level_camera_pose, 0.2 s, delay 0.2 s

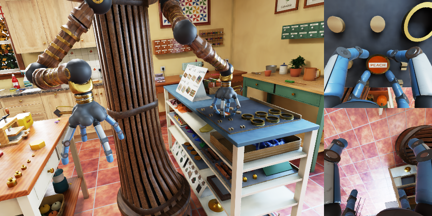R -281 351 632, 0 100 0, 73 0 68, 195, tips 0 -110 179, 109 0 179, 0 109 179, -109 0 179. L 376 474 1173, 0 100 0, 85 0 -52, 70, tips 0 44 179, 45 0 178, 0 -45 179, -44 0 179. Base. Camera 505, -3 33 94, 100 9 0
R430588408500600500573500568195t500500500i500500500m500500500r500500500 L594618543500600500585500448070t500500500i500500500m500500500r500500500 B500500500

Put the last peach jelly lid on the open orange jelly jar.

L594618543500600500585500448060t500495499i496500500m500505499r505500499
